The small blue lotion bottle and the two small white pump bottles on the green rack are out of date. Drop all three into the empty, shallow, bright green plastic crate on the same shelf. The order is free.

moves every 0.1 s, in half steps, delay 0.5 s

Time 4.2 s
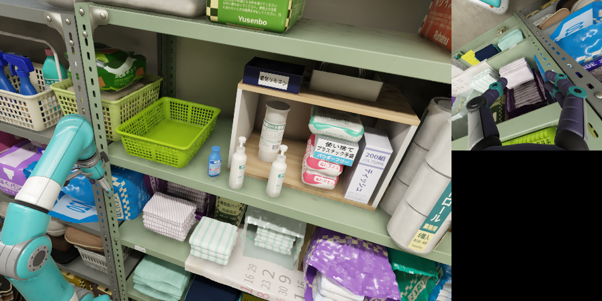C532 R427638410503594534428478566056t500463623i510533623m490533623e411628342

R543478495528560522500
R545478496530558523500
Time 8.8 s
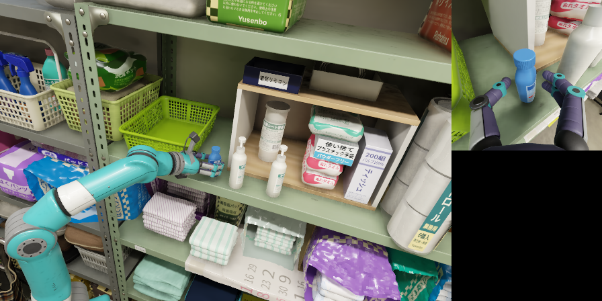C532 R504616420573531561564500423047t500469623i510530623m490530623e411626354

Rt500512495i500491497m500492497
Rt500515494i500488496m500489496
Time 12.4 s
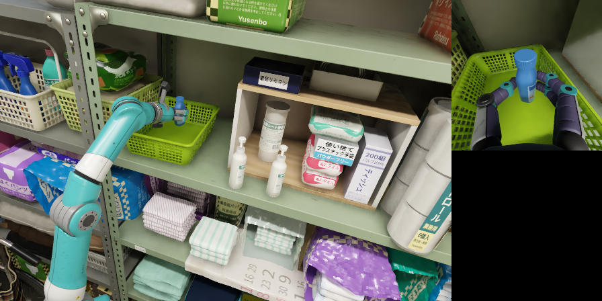C532 R472598461542531585590500456023t500481621i510519623m490518623e426629375

R495524517495498502500
R497516507496498500500
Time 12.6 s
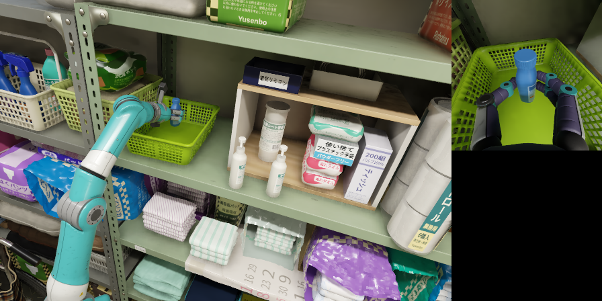C532 R468604470537536586592500460023t500481621i510519623m490518623e427631380

R499508502497500501500
hold
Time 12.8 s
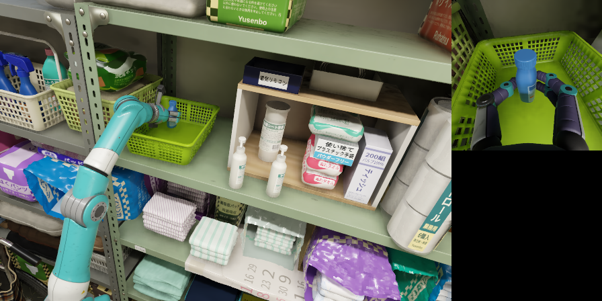C532 R465608475535539585593500463023t500481621i510519623m490518623e427632383

hold
Rt500511497i500490497m500491498
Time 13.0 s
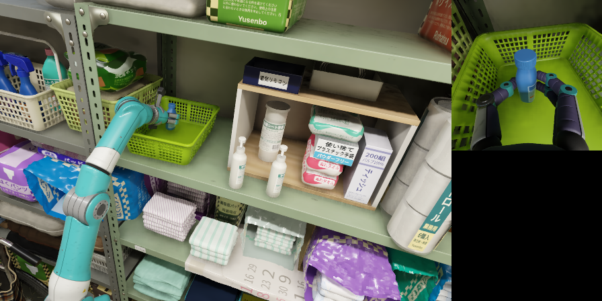C532 R464612478533542584593500463023t500481621i510519623m490518623e426633385

R500500500t500504499i500497499m500497499
Rt500499500i500501500m500501500
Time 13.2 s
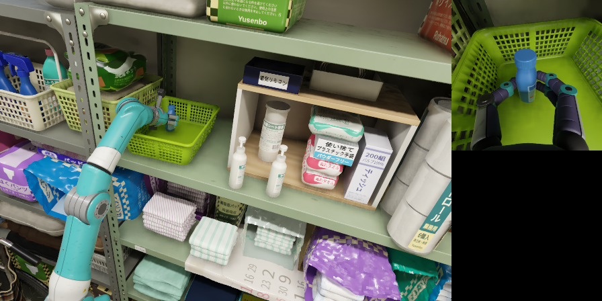C532 R463614479533543584593500464023t500481621i510519623m490518623e426633386

Rt500498500i500502500m500502500
Rt500497500i500503500m500503500
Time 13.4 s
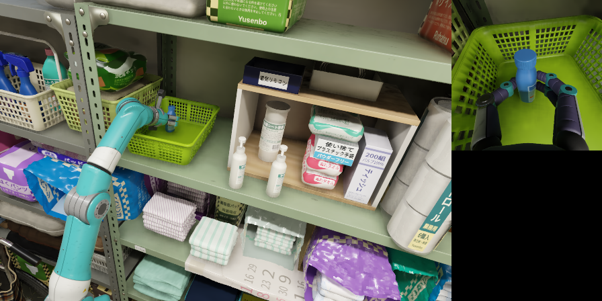C532 R463614479533544584593500463023t500481621i510519623m490518623e427633386

Rt500496500i500504500m500504500
Rt500488500i500512500m500512500
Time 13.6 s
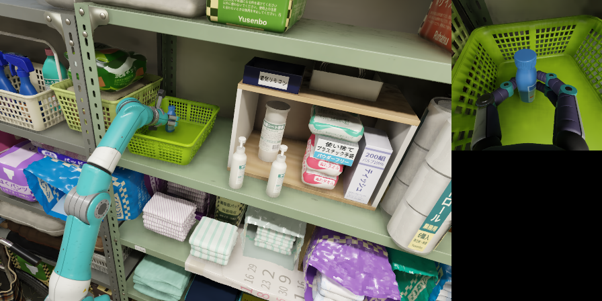C532 R463614479533544584593500463023t500481622i510519623m490518623e427633386

Rt500488500m500512500
Ri500509500
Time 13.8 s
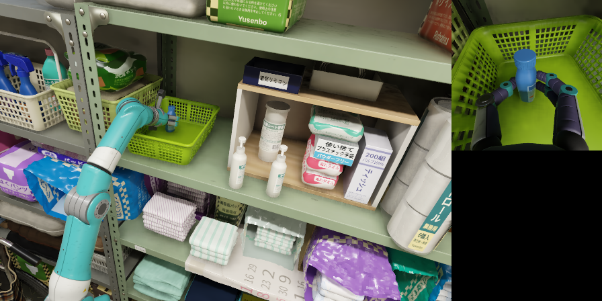C532 R463615479533544584593500463025t500480622i510520623m490519623e427633386

hold
hold
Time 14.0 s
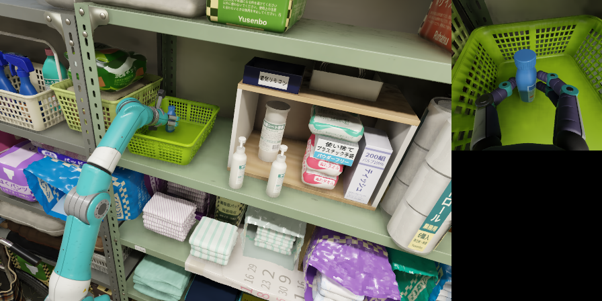C532 R463615479533544584593500463028t500479622i510521623m490521623e427633386

hold
hold
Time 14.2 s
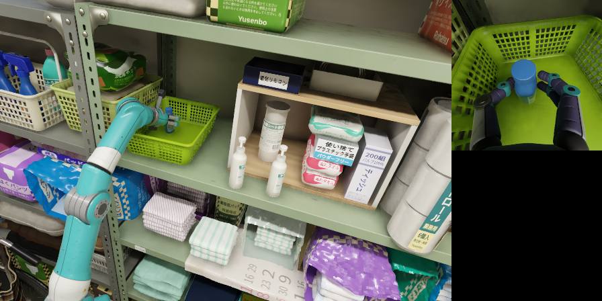C532 R463614479533544584593500463035t500475622i510525623m490524623e427633386

R499494491499498502500
R497486480499494504500
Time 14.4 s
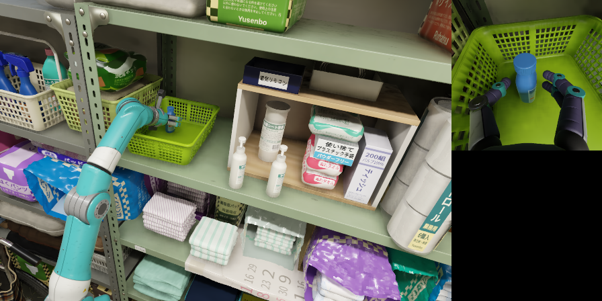C532 R463614479533544584593500463050t500467622i510531623m490532623e427633386

R495474459499490504500
R493464443499490504500
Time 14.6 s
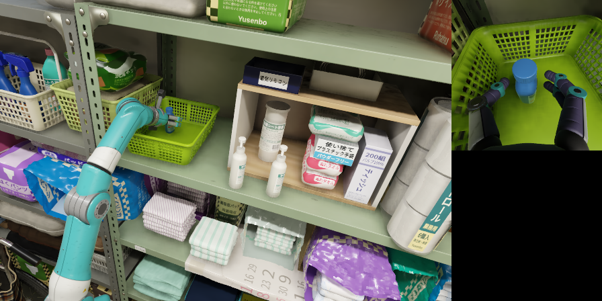C532 R463614479533544584593500463053t500466622i510533623m490533623e427633386

R497456426500494500500
R507454417501500498500
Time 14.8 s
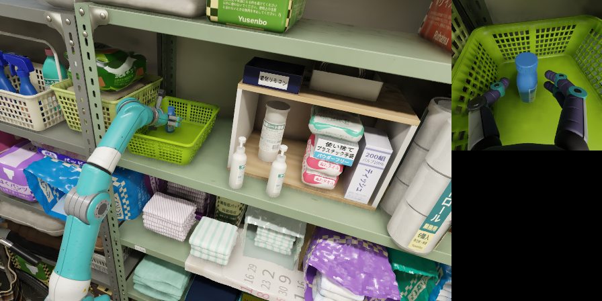C532 R463614479533544584593500463053t500466622i510533623m490533623e427633386

R520456411501510496500
R532462414504518495500
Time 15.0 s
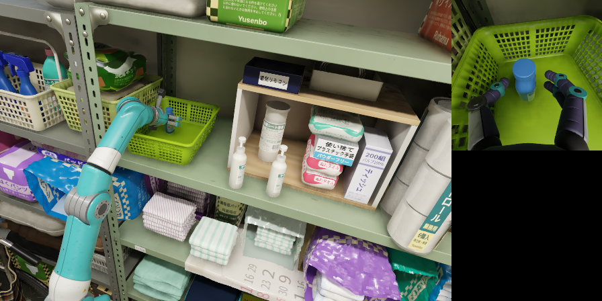C532 R463613477531545584594501465053t500466622i510533623m490533623e427633385

R542470416504524495500
R549476416504530495500
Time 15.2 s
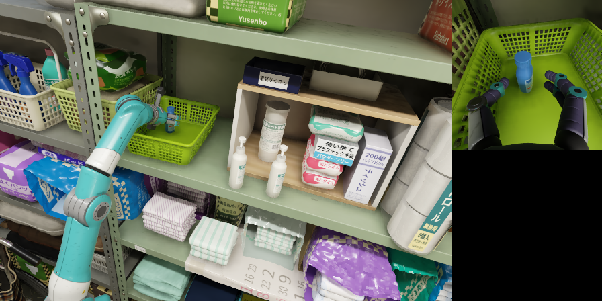C532 R462609471527545585595502469053t500466622i510533623m490533623e428632383

R554482418504534495500
R556486419503534497500
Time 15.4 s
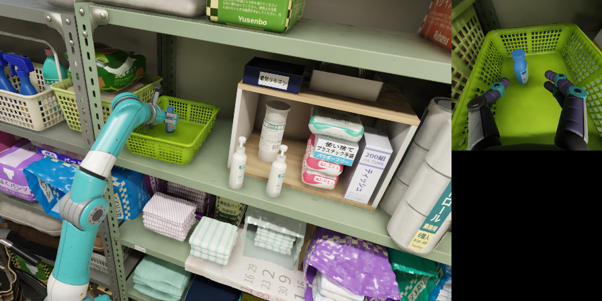C532 R463604462527545585595502469053t500466622i510533623m490533623e427630378

R556494419503536497500
R560504420503536499500
